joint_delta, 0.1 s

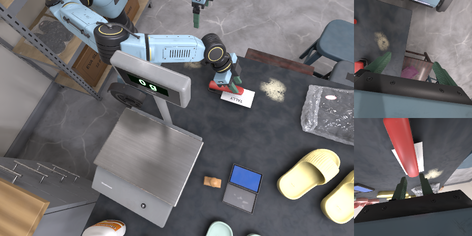R joints 103 28 -117 61 -91 49 -142, 702 -251 864, 57 -1 -82, 0 100 0, 33. L joints 101 6 -87 73 99 -97 68, 476 -19 930, 0 0 -100, 0 100 0, 110. Torso joints 132. Camera 651 -640 1526, -17 27 -95, 93 36 -7

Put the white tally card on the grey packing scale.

R525533486581469502554540
